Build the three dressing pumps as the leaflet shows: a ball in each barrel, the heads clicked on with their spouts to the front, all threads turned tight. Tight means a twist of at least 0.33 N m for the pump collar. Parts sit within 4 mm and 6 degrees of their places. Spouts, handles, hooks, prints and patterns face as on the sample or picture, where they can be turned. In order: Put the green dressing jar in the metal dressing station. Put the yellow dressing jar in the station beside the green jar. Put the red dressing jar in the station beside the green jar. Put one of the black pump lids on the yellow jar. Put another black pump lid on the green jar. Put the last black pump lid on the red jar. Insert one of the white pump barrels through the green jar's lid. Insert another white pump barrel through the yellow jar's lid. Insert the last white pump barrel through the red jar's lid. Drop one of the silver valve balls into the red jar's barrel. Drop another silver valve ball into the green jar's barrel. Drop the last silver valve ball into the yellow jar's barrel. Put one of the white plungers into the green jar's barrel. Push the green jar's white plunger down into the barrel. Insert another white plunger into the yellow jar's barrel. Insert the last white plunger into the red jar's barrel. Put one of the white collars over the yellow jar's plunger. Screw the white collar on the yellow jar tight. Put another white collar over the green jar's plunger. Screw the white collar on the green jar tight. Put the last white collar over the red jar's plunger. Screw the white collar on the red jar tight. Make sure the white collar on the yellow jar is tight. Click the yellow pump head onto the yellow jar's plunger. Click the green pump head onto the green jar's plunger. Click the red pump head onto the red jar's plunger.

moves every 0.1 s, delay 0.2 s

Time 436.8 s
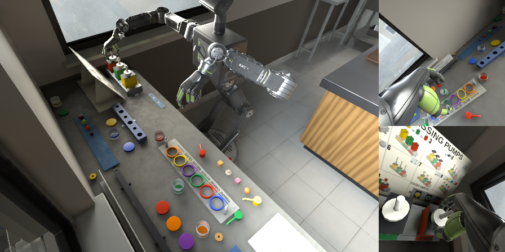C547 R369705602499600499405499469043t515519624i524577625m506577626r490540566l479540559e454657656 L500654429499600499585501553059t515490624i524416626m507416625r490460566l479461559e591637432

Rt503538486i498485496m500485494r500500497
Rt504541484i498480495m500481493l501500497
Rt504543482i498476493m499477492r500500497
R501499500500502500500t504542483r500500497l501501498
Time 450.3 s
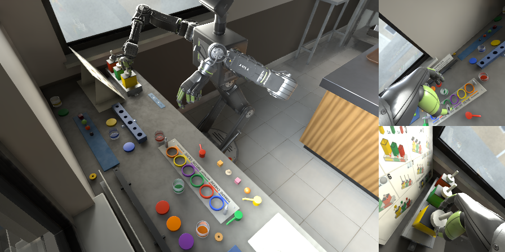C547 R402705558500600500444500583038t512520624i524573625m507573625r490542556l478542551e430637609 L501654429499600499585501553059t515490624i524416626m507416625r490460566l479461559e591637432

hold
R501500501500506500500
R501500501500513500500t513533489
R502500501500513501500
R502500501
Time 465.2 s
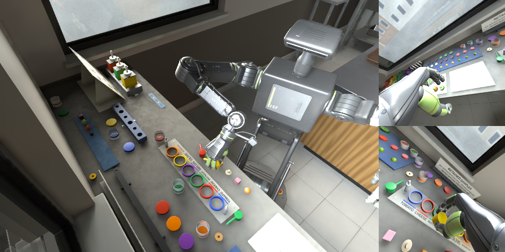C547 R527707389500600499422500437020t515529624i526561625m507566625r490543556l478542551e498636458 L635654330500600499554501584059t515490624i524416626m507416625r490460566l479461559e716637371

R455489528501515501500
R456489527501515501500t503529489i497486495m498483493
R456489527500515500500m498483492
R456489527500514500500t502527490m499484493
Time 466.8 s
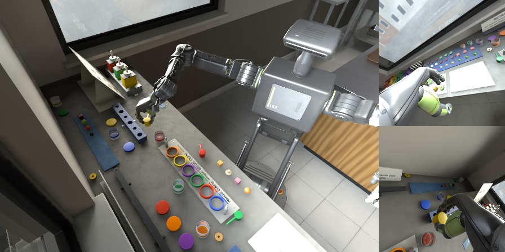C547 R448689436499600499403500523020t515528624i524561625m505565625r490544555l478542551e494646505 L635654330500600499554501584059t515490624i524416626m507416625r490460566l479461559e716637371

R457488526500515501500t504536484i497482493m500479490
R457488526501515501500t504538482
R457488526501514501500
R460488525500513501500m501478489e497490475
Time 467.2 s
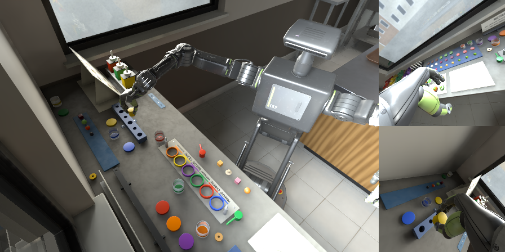C547 R429684448499600499410500544020t515528624i525561625m505565625r490544555l478542551e494644503 L635654331500600499554501584059t515490624i524416626m507416625r490460566l479461559e716637371

R468490519500511501500
R478491513500508501500
R490495506500504501500
Rt504535485i495484493m497479490
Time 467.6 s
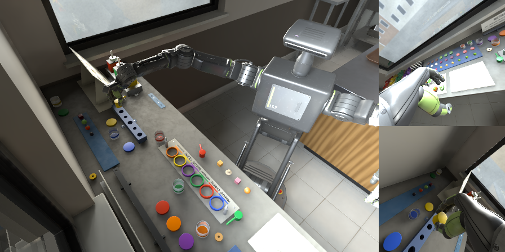C547 R412681458500600500420500560019t515529624i526561625m508566625r490544555l478542551e493641493 L635654331500600499554501584059t515490624i524416626m507416625r490460566l479461559e716637371

Rt504531488i495486495m497481491
Rt504526490i496488495m498483492
R501499501
hold
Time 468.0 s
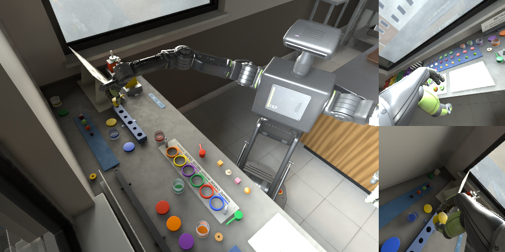C547 R411680459499600500421500562020t515528624i524561625m505566625r490544555l478542551e493640490 L635654331500600499554501584059t515490624i524416626m507416625r490460566l479461559e716637371

R502499500
hold
hold
hold
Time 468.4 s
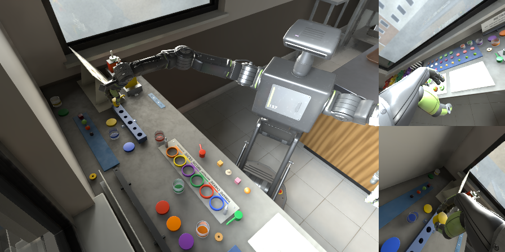C547 R411680459499600500421499562020t516528624i524561625m505565625r490544555l478542551e493640490 L635654330500600499554501584059t515490624i524416626m507416625r490460566l479461559e716637371

Rt501527491 B501499497
B503494485
B505487469
B508480454
R496503503 B510475443
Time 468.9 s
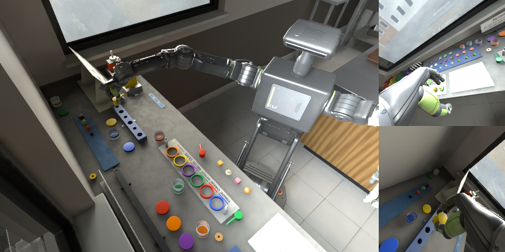C547 R410680462499600500422499563020t515528624i524561625m505565625r490544555l478542551e492640492 L632654330499600499556501583059t515490624i524416626m507416625r490460566l479461559e713637369

B511471435
B511469432
B511470433
B510472437
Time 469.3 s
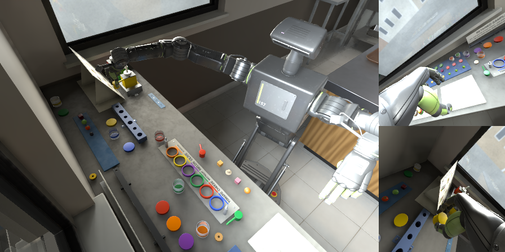C547 R401681500499600500434499575020t515528624i524561624m505565625r490544555l478542551e488640515 L598654333500600499569501573059t515490624i524416626m507416625r490460566l479461559e685637358

B508476445
B507482458
B505488472
B502495488
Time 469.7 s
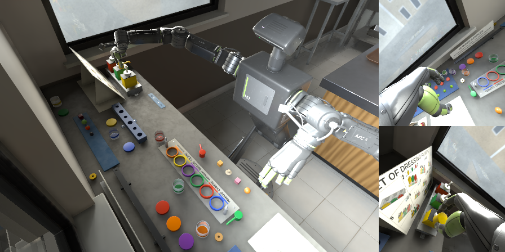C547 R400681545499600500449500586020t515528624i524561624m505565625r490544555l478542551e488640544 L561653344500600499581501558059t515490624i524416626m507416625r490460566l479461559e651637351

hold
hold
hold
hold
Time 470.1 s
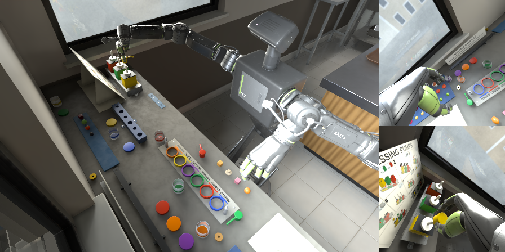C547 R401680556499600500454500589020t515528624i524561624m505565625r490544555l478542551e489640551 L552654347500600499584501554059t515490624i524416626m507416625r490460566l479461559e643638350

hold
hold
hold
hold
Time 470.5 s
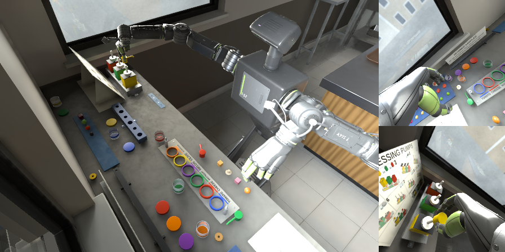C547 R401680556499600500454499589020t515528624i524561624m505565625r490544555l478542551e488640551 L552654347499600499584501554059t515490624i524416626m507416625r490460566l479461559e642637350

hold
R503501502
R503505505500501500500
R502507505
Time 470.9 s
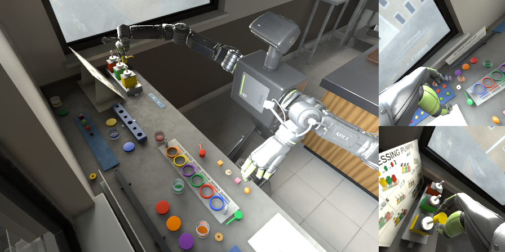C547 R401680556499600500454499589020t515528624i524561624m505565625r490544555l478542551e488640551 L552654347499600499584501554059t515490624i524416626m507416625r490460566l479461559e642637350

R502506504499501501500
R502503502
hold
hold
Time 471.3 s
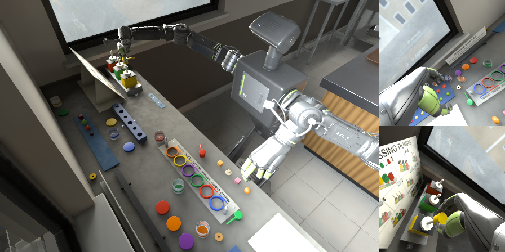C547 R402683558499600500455500589020t515528624i524561624m505565625r490544555l478542551e489642553 L552654347499600499584501554059t515490624i524416626m507416625r490460566l479461559e642637350

hold
hold
R502498500
hold
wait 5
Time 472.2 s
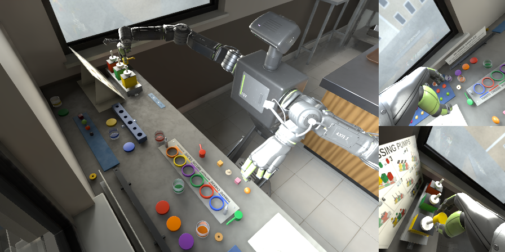C547 R402684558498600499455500589020t515528624i524561624m505565625r490544555l478542551e489642553 L552654347499600499584501554059t515490624i524416626m507416625r490460566l479461559e642637350

R498502500498498498500
R496505500496497496500
R497504500
hold
hold
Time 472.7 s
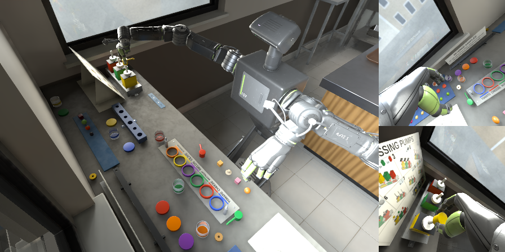C547 R401685558502600496453505588020t515528624i524561624m505565625r490544555l478542551e488642551 L552654347499600499584501554059t515490624i524416626m507416625r490460566l479461559e642637350

hold
hold
hold
hold
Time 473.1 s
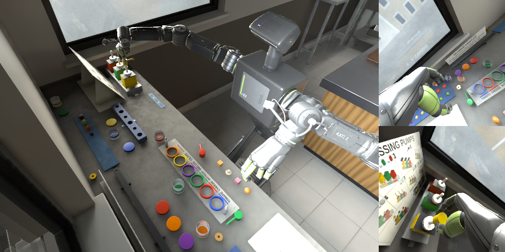C547 R400686558502600496453505588020t515528624i524561624m505565625r490544555l478542551e488642550 L552654347499600499584501554059t515490624i524416626m507416625r490460566l479461559e642637350

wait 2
R501500499502501500500t501528489i498488496
R501501498505502501500
R502501498504502501500
R502501499
R502501500
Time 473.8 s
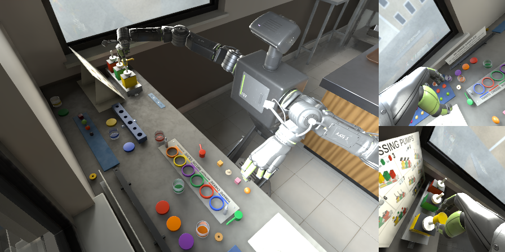C547 R400686558501600499454501589020t514528624i524561625m505565625r490544555l478542551e487643550 L552654347499600499584501554059t515490624i524416626m507416625r490460566l479461559e642637350

R501502500
R501503500
R501503500
R502503500t503527490i497488496m501483492
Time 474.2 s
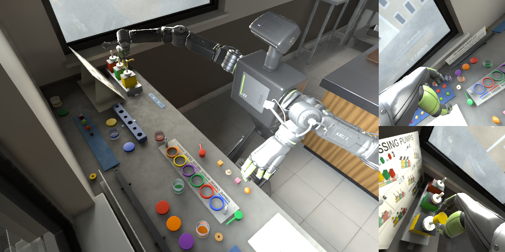C547 R400687558501600500455500589020t514528624i524561625m505565625r490544555l478542551e487643550 L552654347499600499584501554059t515490624i524416626m507416625r490460566l479461559e642637350

R502503500
R501502500
hold
hold
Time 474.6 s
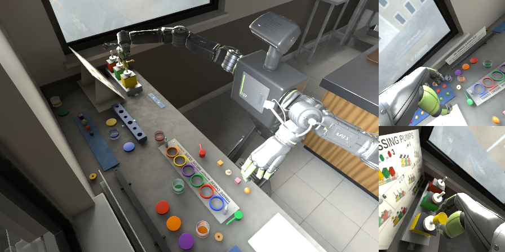C547 R400689558501600500455500589020t513528624i523561625m507566625r490544555l478542551e487644550 L552654347499600499584501554059t515490624i524416626m507416625r490460566l479461559e642637350

hold
R502502500t505528490m498484493
R502505500
R501507500t505530489i498487495m499482492
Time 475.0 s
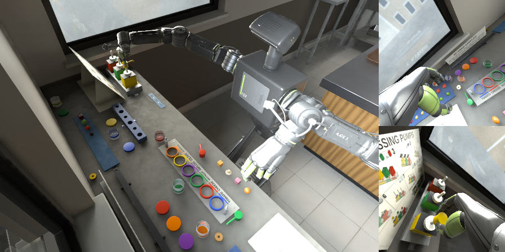C547 R400690558501600500455500589020t513528624i523561625m507566625r490544555l478542551e487644550 L552654347499600499584501554059t515490624i524416626m507416625r490460566l479461559e642637350

R501508500t505533486i498485494m499480490
R501508500t506537484i497483493m499479490
R501510500t506539482i497483493m499478489
R501511501
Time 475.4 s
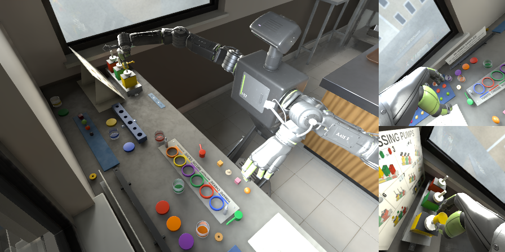C547 R400692558500600501455500589020t514528624i524560625m506565624r490544555l478542551e487645550 L552654347499600499584501554059t515490624i524416626m507416625r490460566l479461559e642637350

Rm498480492
hold
hold
hold
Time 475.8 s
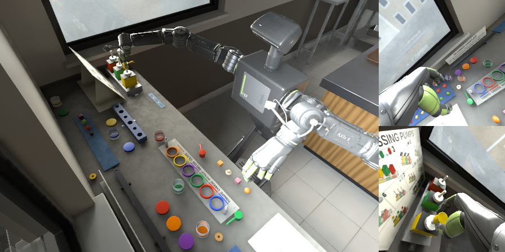C547 R401692557500600501455499589020t514528624i524560624m509566624r490544555l478542551e487645550 L553654347499600499584501554059t515490624i524416626m507416625r490460566l479461559e642637350

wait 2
R502505502500505498500
R504501503500509498500
R503501503500507499500
Rt505530488i497487495m498483493
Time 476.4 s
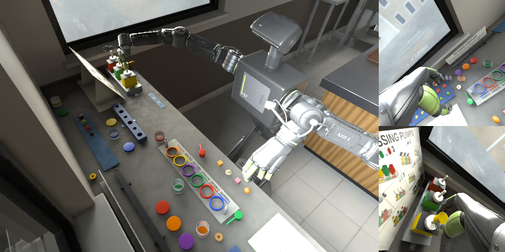C547 R401692557501600501457500590019t513529623i524560624m508566625r490544555l478542551e487645549 L553654347499600499584501554059t515490624i524416626m507416625r490460566l479461559e642637350

Rt502511497i499496498m499494498
R503500502t500499500i500501500m500501500
Rt500497500i500503500m501503500
Rt500496500i500504500m501505500
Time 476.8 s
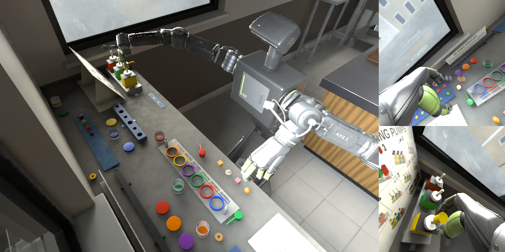C547 R401691558501600501463500593020t512528623i524561625m507567625r490544555l478542551e486645548 L552654347499600499584501554059t515490624i524416626m507416625r490460566l479461559e642637350

Rt502488500i501516500m500513500r500498504l501498503
Rt503488501i500518501m499510500l500499503
Rt502493501i499511501m499504500r500498506l500498505
Ri499502500m499499500r500499503l500499503
